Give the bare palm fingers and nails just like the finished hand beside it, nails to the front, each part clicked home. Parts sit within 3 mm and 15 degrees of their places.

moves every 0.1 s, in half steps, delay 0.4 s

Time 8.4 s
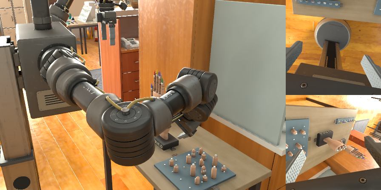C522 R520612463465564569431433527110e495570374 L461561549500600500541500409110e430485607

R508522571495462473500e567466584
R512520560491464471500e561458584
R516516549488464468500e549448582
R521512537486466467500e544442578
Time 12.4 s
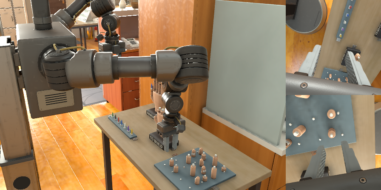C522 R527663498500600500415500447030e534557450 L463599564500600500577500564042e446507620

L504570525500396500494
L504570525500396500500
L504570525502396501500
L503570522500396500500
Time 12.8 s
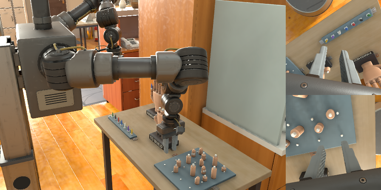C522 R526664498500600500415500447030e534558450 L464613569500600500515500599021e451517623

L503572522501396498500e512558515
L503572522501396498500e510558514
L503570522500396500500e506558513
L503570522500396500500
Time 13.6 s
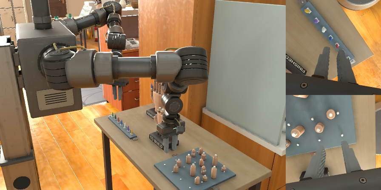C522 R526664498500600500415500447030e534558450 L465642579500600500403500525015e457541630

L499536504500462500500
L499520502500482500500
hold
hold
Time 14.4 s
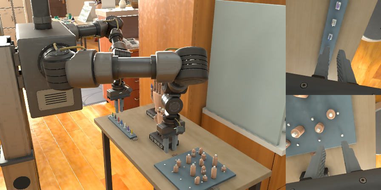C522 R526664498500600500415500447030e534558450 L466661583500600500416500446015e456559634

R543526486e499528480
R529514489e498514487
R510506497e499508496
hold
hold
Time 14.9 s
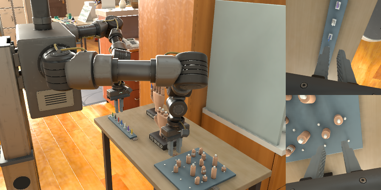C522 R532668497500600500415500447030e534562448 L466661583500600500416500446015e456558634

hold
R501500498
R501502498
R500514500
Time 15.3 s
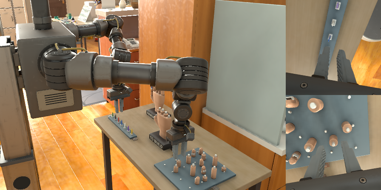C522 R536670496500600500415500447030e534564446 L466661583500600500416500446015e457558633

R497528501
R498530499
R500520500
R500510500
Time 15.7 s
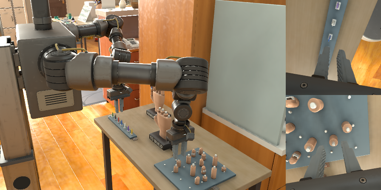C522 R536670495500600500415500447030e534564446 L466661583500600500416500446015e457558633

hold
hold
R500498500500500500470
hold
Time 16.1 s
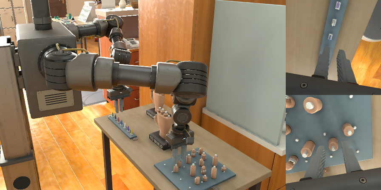C522 R536675496500600500415500447030e534568447 L466661583500600500416500446015e457558633

hold
hold
hold
hold
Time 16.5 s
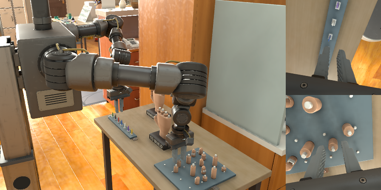C522 R536675496500600500415500447023e534568447 L466661583500600500416500446015e457558633

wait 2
R499474502
R498444506
R495414515e503436499
R490400526e500426511
R485396541
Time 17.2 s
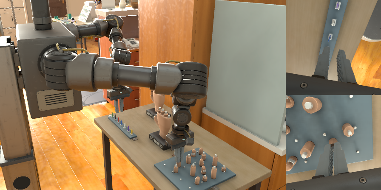C522 R536675496500600500415500447005e534568447 L466661583500600500416500446015e457558633

R481400553
R476410566
R475420574
R471430581
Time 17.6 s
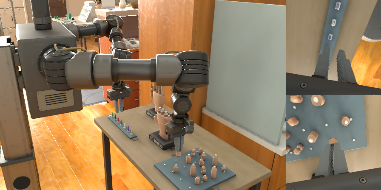C522 R535660498500600500415501447005e534557447 L466661583500600500416500446015e457558633

R468436588e482454579
R466446594e477458585
R466452600
R465462602
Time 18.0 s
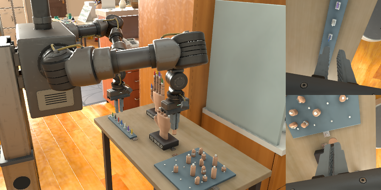C522 R530641511500600500415500447005e533546456 L466661583500600500416500446015e457558633

R464472604
R464484606
R462494603e452492597
R466508594e450494590
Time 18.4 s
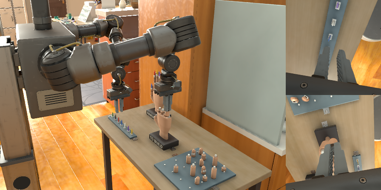C522 R524630529500600500415500447005e529538473 L466661583500600500416500446015e457558633

R472520577e456504575
R483530547e474516548
R495532519e492522521
R501520503
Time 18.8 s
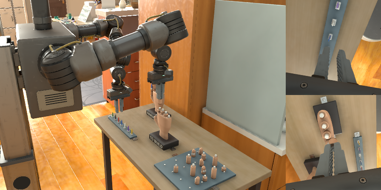C522 R516626550500600499415499447005e521536493 L466661583500600500416500446015e457558633

hold
hold
hold
hold
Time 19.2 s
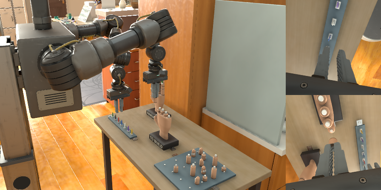C522 R512631562500600499415500447005e514538504 L466661583500600500416500446015e457558633

R506504500
R510512497
R507548498
R503578499
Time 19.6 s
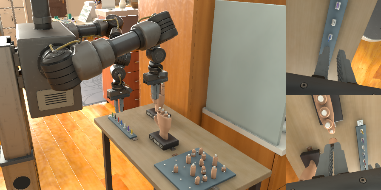C522 R512632562500600500415500447005e515539504 L466661583500600500416500446015e457558633

R500578500
R502552501
R500536500
R499530497
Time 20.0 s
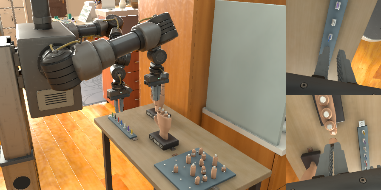C522 R514636561500600500415500447005e515542505 L466661583500600500416500446015e457558633

R499532497
R501532498
hold
hold
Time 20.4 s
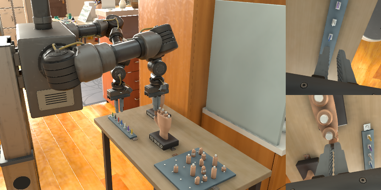C522 R514648562500600500415500447005e516551507 L466661583500600500416500446015e457558633

R500512500
R500502500
R500500500
hold
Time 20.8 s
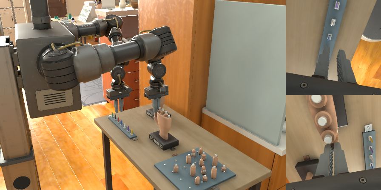C522 R514650561501600500415501447005e516553507 L465660583500600500416500446015e457558633

hold
hold
hold
R500500500500500500519
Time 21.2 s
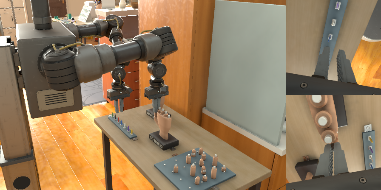C522 R514650561500600500415500447005e516552507 L466661583500600500416499446015e457558633

hold
hold
hold
hold
hold
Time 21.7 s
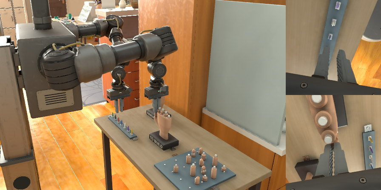C522 R514650561500600500415500447005e516552507 L466661583500600500416500446015e457558633

R498486499
R498460499e500468494
R504432495500496500500e500444487
R511412487500486500500e502428477
R526414469500478500503
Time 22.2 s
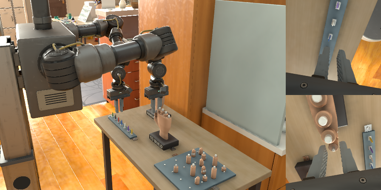C522 R514650562500600500415500447024e516552507 L466661583500600500416500446015e457558633

R545436446500476500500
R561470426500474500500
R568504418499474502500
R568528418499474502500
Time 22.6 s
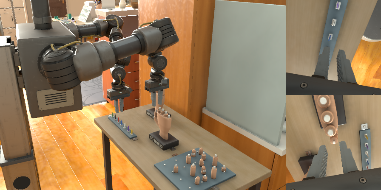C522 R515638560500600500417500444024e516543504 L466661583500600500416500446015e457558633

R564544423500474500500e530514441
R560552428500474500500
R558558429500474500503
R557564431500474500500 L500500500
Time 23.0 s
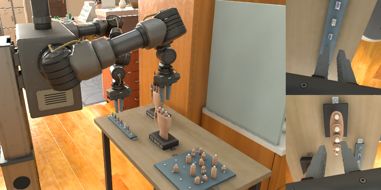C522 R525630548500600500428500430027e522535491 L466661583500600500416500446015e457558633

R558568434501474498500e524554451
R553572436501474498500e523570455
R550578439500474500500e520572456
R542578449500474500500
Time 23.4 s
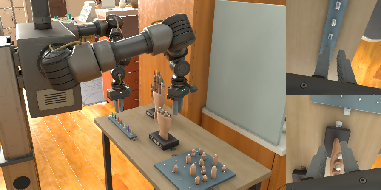C522 R538640533500600500442500418028e527540479 L466661583500600500416500446015e457558633

R534576459501476498500
R522564474499482497500e503552492
R511548487499488497500e501550492
R503530497500494500500e501534498
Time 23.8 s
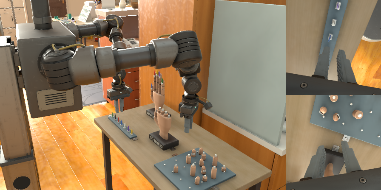C522 R549655520500600500458500409030e532552470 L466661583500600500416500446015e457557633

Re499508502
hold
hold
hold
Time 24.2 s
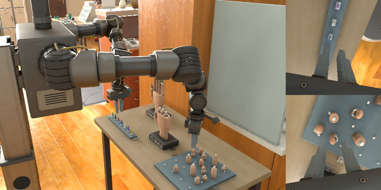C522 R554668513500600500471500404030e533563468 L466661583500600500416500446015e457558633

R500530500
R498556499500498500500
R496560499
R500538500
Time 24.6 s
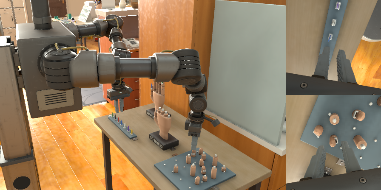C522 R554670513500600500472500404030e533564468 L466661583500600500416500446015e457558633

R500520500
hold
hold
R500500500500500500470
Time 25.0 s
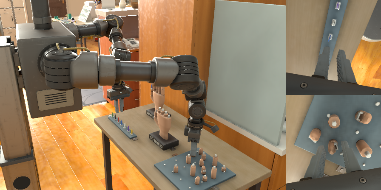C522 R554678513500600500473500404030e532570470 L466661583500600500416500446015e457558633

hold
hold
R500498500
hold
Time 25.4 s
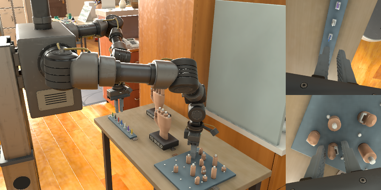C522 R554681513500600500473500404030e532572470 L466661583500600500416500446015e457558633

hold
hold
hold
hold
hold
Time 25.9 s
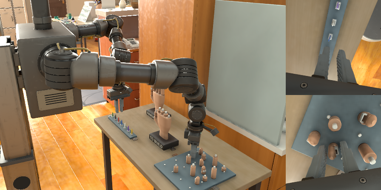C522 R554681513500600500473500404019e532572471 L466661583500600500416500446015e457558633

R500472500
R499440502500502500500
R495406507500512500500
R486392514500522500500
R476386525500528500500
R464392540499528502500e495430513
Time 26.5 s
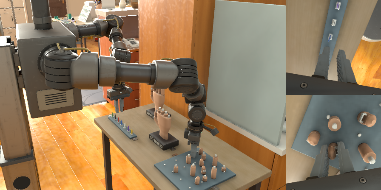C522 R554679513500600500473500404017e532571470 L466661583500600500416500446015e457558633

R455404554499530502500
R446414568500530500500
R437432573500530500500
R433438580499530502500
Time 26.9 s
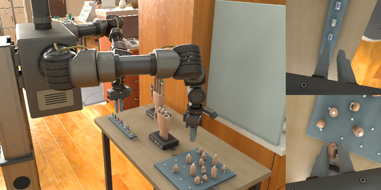C522 R552659516501600500461501408017e533558466 L466661583500600500416500446015e457558633

R427454584499530502500e473476575
R425462590500530500500e463466584
R422476591500530500500e457472589
R424484592500530500500e458492587
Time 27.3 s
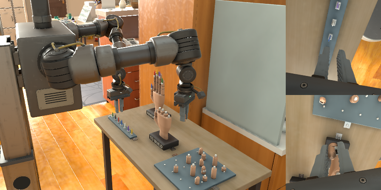C522 R541641529501600501443501418017e531547473 L466661583500600500416500446015e457558633

R429500583500528500500e461510579
R441512570500524500500e462512569
R462522546502516501500e472508547
R481524523502510501500e484508526
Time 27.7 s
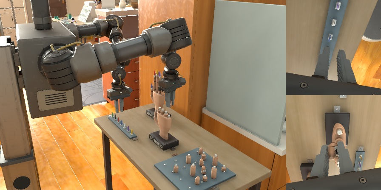C522 R527633546501600500427500432017e524541489 L466661583500600500416500446015e457558633

R494516506
R498508499
hold
hold
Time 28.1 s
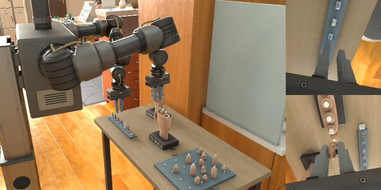C522 R514635561500600500416500445017e516543503 L466661583500600500416500446015e457558633

hold
R503522499
R503544499
R501552498
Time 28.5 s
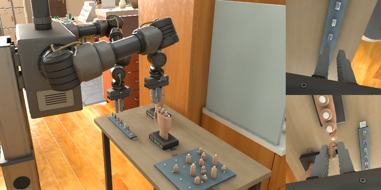C522 R514637561500600500415500447017e516544504 L466661583500600500416500446015e457558633

R500542500
R500534500
R500528500
R501526498
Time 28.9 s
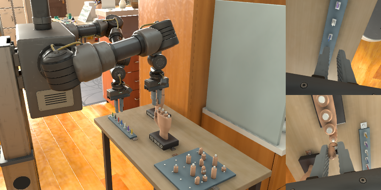C522 R514641561500600500415500447017e516547505 L466661583500600500416500446015e457558633

R501526498
hold
hold
R501510498
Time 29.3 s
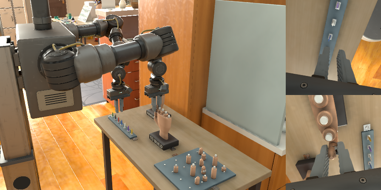C522 R514648561500600500415500447017e516552505 L466661583500600500416500446015e457558633

R501502498
hold
R501500498
hold
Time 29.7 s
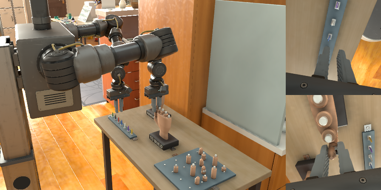C522 R514649561500600501415501447017e516553506 L466661583500600500416500446015e457558633

hold
R501500498498500499513
hold
hold
hold
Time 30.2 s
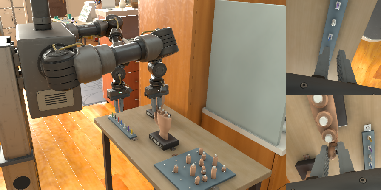C522 R514649561500600501415500447017e517553505 L466661583500600500416500446015e457558633

R498496499
R500472500
R501446498
R503418491e502436482
R508410477
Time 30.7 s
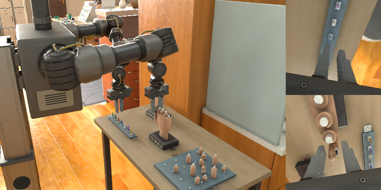C522 R514649561500600500415500447030e516553506 L466661583500600500416500446015e457558633

R524434445
R535476415
R546506397
R547520394
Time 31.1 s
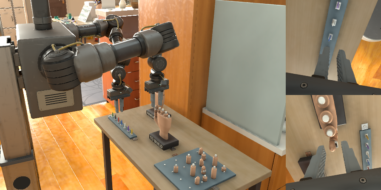C522 R514639561500600500415500447030e517546504 L466661583500600500416499446015e457558633

R545530395499502502500e539512405
R541534398e532512407
R540536402e526516411
R542538401e522520410
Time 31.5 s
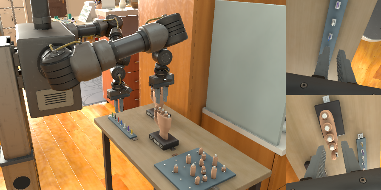C522 R521631546501600500415501447030e524539489 L466661583500600500416500446015e457558634

R544540403e518520411
R542544402
R539548404
R539548404
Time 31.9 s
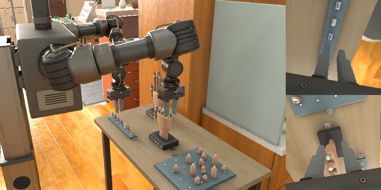C522 R529638525500600500415500447030e531542470 L466661583500600500416500446015e457558634

R540550406
R539554410e498528429
R535554421e497526444
R528552434
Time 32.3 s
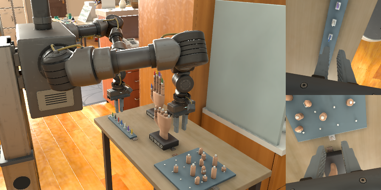C522 R538647505500600500415500447030e533547452 L466661583500600500416500446015e457558634

R518544457
R508534479
R504518495
hold
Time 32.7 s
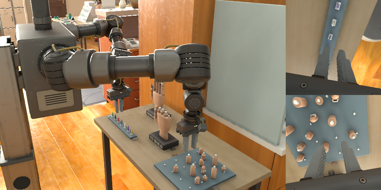C522 R546658487500600500415500447030e533554438 L466661583500600500416500446015e457558634

hold
hold
hold
L509502499
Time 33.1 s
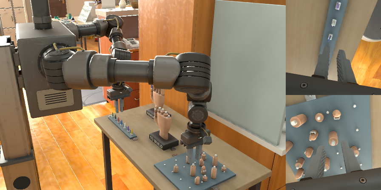C522 R548665481500600500415500447030e533558435 L466661583500600500416500446015e457558633

L518512498500502500500
L515548499500504500500
L506582500
L499578502
L499550502
